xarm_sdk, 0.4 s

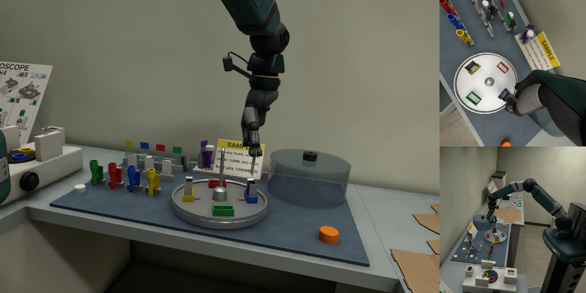R 437 -420 131, -61 1 -80, 80 -1 -61, 0, tips 18 47 116, 20 42 63, 4 44 115. Base. Camera -186 -270 313, 96 -12 -26, -10 -99 7
arm.set_servo_cartesian([437.0, -419.7, 131.5, -142.8, -0.3, 89.2])
arm.set_gripper_position(0)
arm.move_thumb(18.1, 46.8, 116.0)
arm.move_index(20.1, 41.7, 63.2)
arm.move_middle(4.2, 44.4, 115.1)
base.move(0.0, 0.0, 0.0)

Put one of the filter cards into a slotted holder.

arm.set_servo_cartesian([436.7, -421.1, 127.6, -142.9, -0.2, 89.0])
arm.move_thumb(16.9, 46.6, 116.0)
arm.move_index(20.2, 41.6, 63.2)
arm.move_middle(4.2, 44.5, 115.2)
